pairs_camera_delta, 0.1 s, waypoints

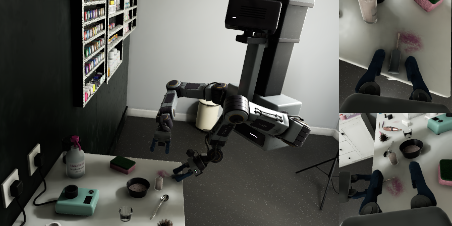R -41 154 1219, -12 61 -78, -99 -14 5, 48. L 35 261 1206, -87 49 7, -16 -40 90, 37. Base. Camera 718, 11 -92 -39

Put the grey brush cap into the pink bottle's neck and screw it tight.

R: position x=+0 y=+0 z=+0 rotation rx=+0.0 ry=-0.1 rz=+0.0 | L: position x=+0 y=+0 z=+0 rotation rx=+0.1 ry=+0.2 rz=-0.3 | base forward=+0 left=+0 turn_left=+0.0
